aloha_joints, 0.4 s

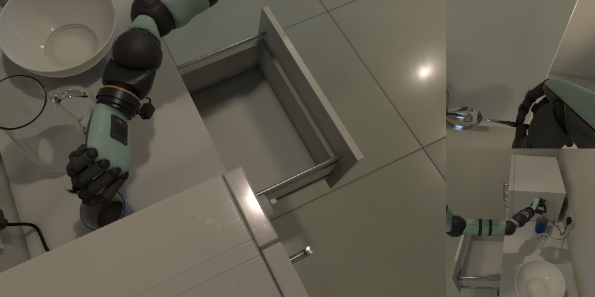R joints 2 20 68 -40 -2 -63, 668 162 439, 94 7 -32, 5 94 34, 0, tips 16 37 108, 21 53 109, 5 44 65, -12 42 57, -28 39 52. Torso joints 395. Base. Camera 578 406 1007, -21 -29 -93, -81 59 0
[0.028, 0.356, 1.190, -0.694, -0.030, -1.098, 0.00, 0.016, 0.037, 0.108, 0.021, 0.053, 0.109, 0.005, 0.044, 0.065, -0.012, 0.042, 0.057, -0.028, 0.039, 0.052, 0.395, 0.000, 0.000, 0.000]

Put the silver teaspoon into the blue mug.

[0.041, 0.426, 0.923, -0.763, 0.063, -1.282, 0.00, 0.016, 0.040, 0.107, 0.021, 0.050, 0.107, 0.005, 0.045, 0.065, -0.012, 0.042, 0.057, -0.028, 0.039, 0.052, 0.395, 0.000, 0.000, 0.000]
